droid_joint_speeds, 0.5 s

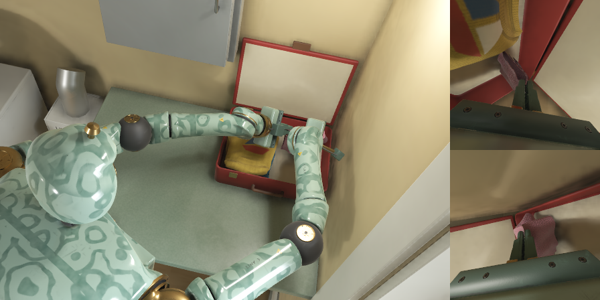R joints 99 25 -93 59 -135 55 106, 793 -202 134, 73 4 -68, -64 -28 -71, 2. L joints 90 -13 -76 34 54 -45 -12, 761 -116 127, 75 -35 -56, 65 28 70, 4. Torso joints 252. Base. Camera -27 -379 1114, 50 30 -81, 61 -79 8

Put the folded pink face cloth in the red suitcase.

[0.01, -0.01, -0.06, 0.00, 0.04, 0.14, -0.08, 1.00, -0.05, 0.01, 0.03, 0.05, 0.04, -0.06, 0.06, 0.95, 0.000, 0.000, 0.000, 0.000]
